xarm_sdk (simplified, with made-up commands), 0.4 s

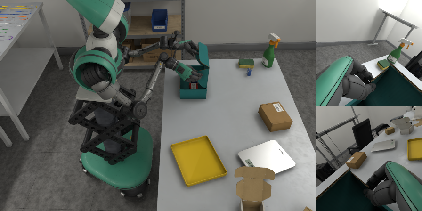R 544 49 927, 78 33 -53, 39 -92 1, 0, tips 15 41 123, 17 56 126, 4 54 125, -12 48 120, -28 50 110. L 543 262 927, 78 -34 -52, -40 -92 -1, 0, tips 16 -40 124, 20 -55 126, 4 -53 126, -12 -47 120, -27 -49 109. Base. Camera 440 -1217 1917, -8 71 -70, 100 5 -6
right.set_servo_cartesian([544.0, 49.0, 927.3, 178.5, -58.1, 24.4])
right.set_gripper_position(0)
right.move_thumb(14.5, 40.9, 123.3)
right.move_index(17.1, 56.0, 125.8)
right.move_middle(3.8, 54.2, 125.4)
right.move_ring(-12.0, 48.1, 120.2)
right.move_little(-28.1, 50.2, 109.6)
left.set_servo_cartesian([543.1, 262.2, 927.1, -179.3, -58.5, -24.1])
left.set_gripper_position(0)
left.move_thumb(15.9, -40.0, 124.0)
left.move_index(19.8, -54.9, 126.1)
left.move_middle(4.1, -52.5, 125.9)
left.move_ring(-11.6, -47.0, 120.0)
left.move_little(-27.2, -49.1, 109.3)
base.move(0.0, 0.0, 0.0)

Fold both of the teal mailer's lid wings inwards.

right.set_servo_cartesian([542.0, 41.4, 928.5, 179.7, -57.8, 30.7])
right.set_gripper_position(32)
right.move_thumb(14.4, 38.5, 123.8)
right.move_index(15.2, 58.9, 126.0)
right.move_middle(3.6, 57.5, 125.5)
right.move_ring(-12.0, 51.2, 120.3)
right.move_little(-28.0, 53.3, 109.6)
left.set_servo_cartesian([541.9, 270.2, 928.6, -179.5, -58.4, -30.8])
left.set_gripper_position(21)
left.move_thumb(16.6, -37.4, 124.7)
left.move_index(21.3, -56.3, 126.3)
left.move_middle(4.2, -54.6, 126.1)
left.move_ring(-11.6, -49.9, 120.0)
left.move_little(-27.2, -52.2, 109.3)
base.move(0.1, -0.2, 0.0)
